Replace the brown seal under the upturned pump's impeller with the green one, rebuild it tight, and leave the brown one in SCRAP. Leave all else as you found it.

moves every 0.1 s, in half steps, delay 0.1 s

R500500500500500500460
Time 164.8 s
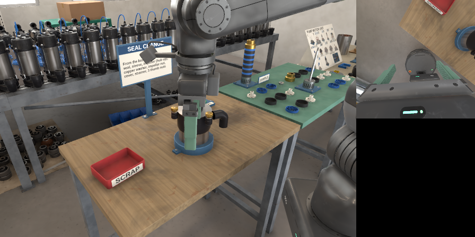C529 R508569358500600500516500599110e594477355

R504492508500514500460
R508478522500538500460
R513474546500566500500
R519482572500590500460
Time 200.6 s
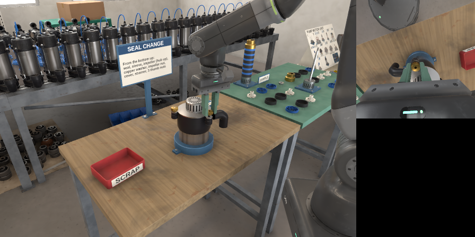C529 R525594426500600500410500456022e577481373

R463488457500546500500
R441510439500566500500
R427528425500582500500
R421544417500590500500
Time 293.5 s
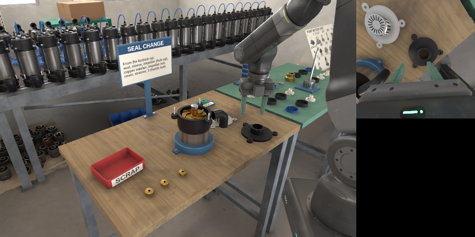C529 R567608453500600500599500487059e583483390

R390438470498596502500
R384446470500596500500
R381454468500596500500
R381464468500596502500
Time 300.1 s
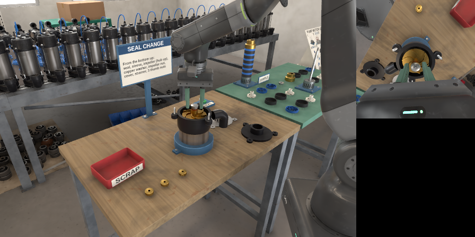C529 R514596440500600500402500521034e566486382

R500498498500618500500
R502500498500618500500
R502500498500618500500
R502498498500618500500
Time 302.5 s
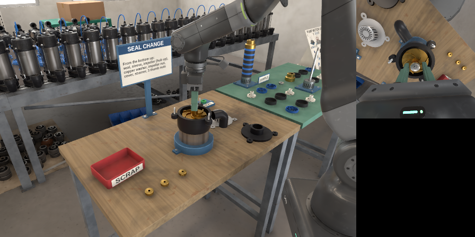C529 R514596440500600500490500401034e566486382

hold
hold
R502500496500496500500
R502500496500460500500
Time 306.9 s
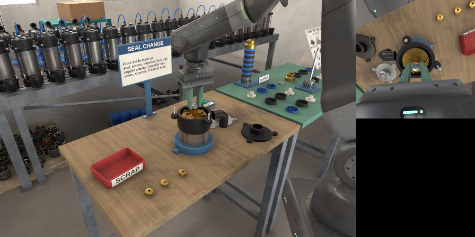C529 R514596440500600500409500459031e566486382

hold
hold
R502500498500522500500
R502500496500568500500
R502500496500604500500
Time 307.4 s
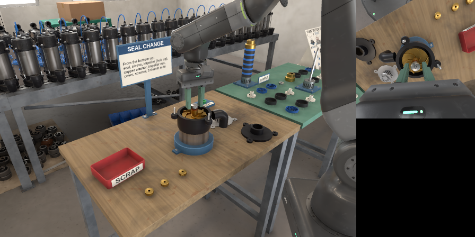C529 R514596440500600500404500471034e566486382

R502498498500616500500
R502498498500618500500
R502498498500618500500
R500498498500618500500
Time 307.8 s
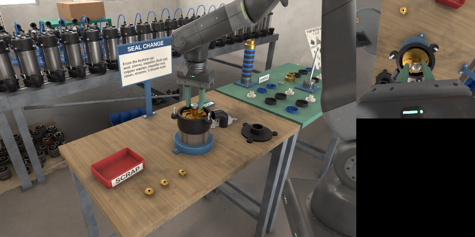C529 R514596440500600500415500553034e566486382

R500498498500618500500
R502500498500618500500
R502500498500618500500
R502498498500618500500
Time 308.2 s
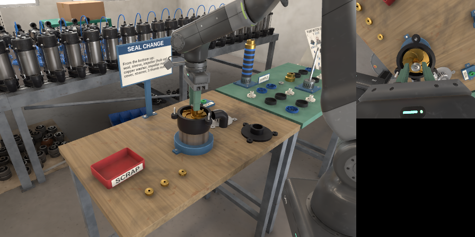C529 R514596440500600500486500599034e566486382

R500498498500618500500
R500498498500618500500
R502498500500618500500
R502498500500618500500
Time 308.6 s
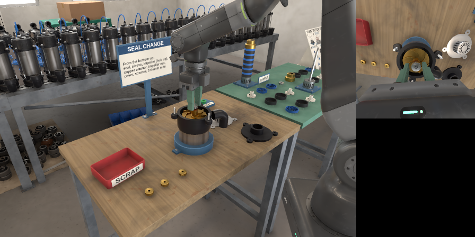C529 R514596440500600500567500574034e566486382

R502500498500618500500
R502500498500618500500
R502498498500618500500
R500498498500618502500
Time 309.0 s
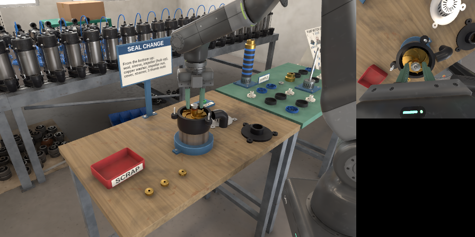C529 R514596440500600500600500497034e566486382

R500498498500618502500
R502498498500618500500
R502498498500618500500
R502500498500618500500
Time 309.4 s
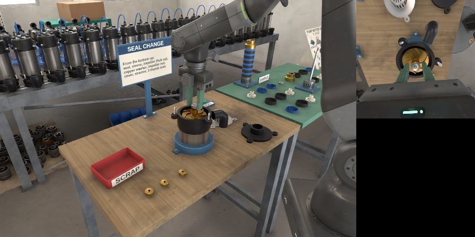C529 R514596440500600500562500421034e566486382

R502498498500618500500
R500498498500596500500
R500498498500550500500
hold
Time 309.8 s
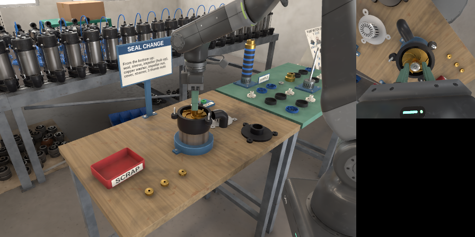C529 R514596440500600500491500400034e566486382

hold
R502498498500500500466
hold
hold
hold
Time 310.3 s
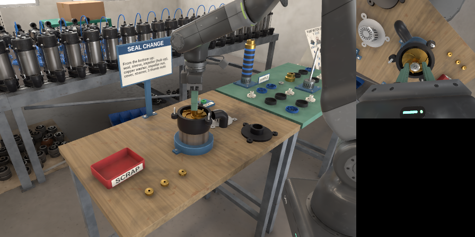C529 R514596440500600500489500401032e566486382

hold
hold
R502500498500494500500
R502500498500456500500
R502500498500410500500
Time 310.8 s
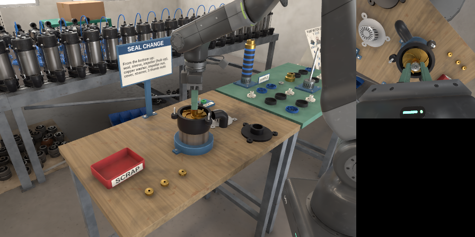C529 R514596440500600500491500400024e566486382

R500500496500388500500
R500500496500382500500
R500500498500382502500
R502500498500382502500
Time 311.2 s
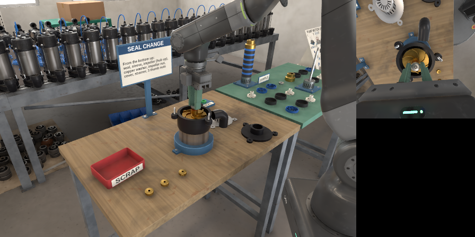C529 R514596440500600500561500421024e566486382

R500500498500382500500
R500500498502382500500
R500500498500382502500
R500500498500382500500
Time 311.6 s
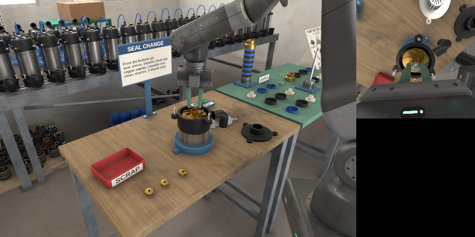C529 R514596440500600500600500496024e566486382

R500500498500382500500
R500500498500382500500
R500500498500382500500
R500500498500382502500
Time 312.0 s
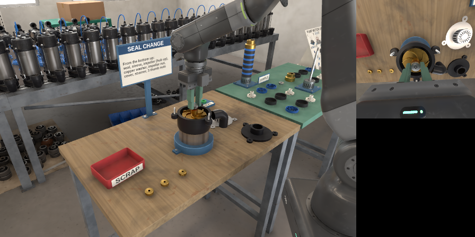C529 R514596440500600500568500574024e566486382

R500500498500382500500
R500500496500382500500
R500500496500382500500
R500500496500382500500
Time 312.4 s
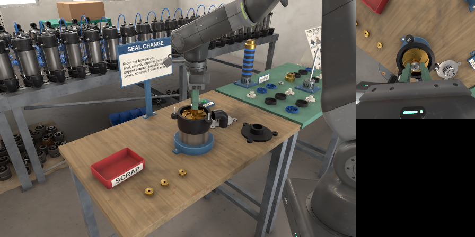C529 R514596440500600500487500599024e566486382

R500500496500382500500
R500500496500382500500
R500500496500382500500
R500500496500382500500
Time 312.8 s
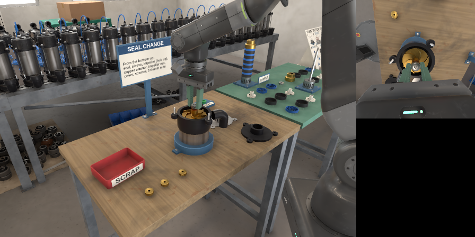C529 R514596440500600500416500554024e566486382

R500500496500382500500
R500500496500388500500
R500500496500426500500
R500500496500470500500
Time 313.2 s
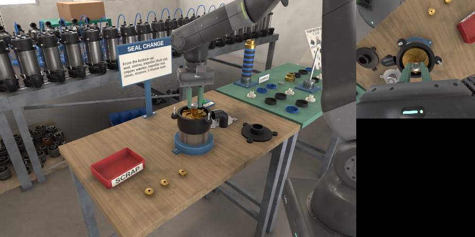C529 R514595440500600500404500471024e566486382

hold
hold
R500498498500500500500
hold
hold
